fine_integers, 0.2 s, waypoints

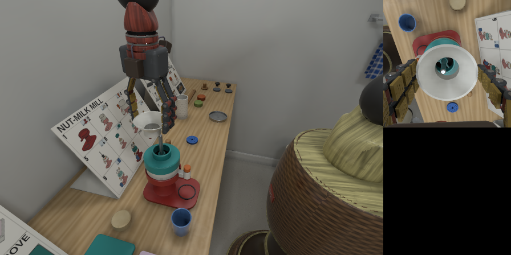R 584 61 306, 0 0 -100, 97 -23 0, 89. Base. Camera 412 451 574, 13 -81 -57, -98 -18 3
58367,6075,30588,24645,19402,-7,8898,0,0,0

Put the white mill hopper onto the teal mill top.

57124,4889,30041,24666,19408,-211,7836,-1,-1,0
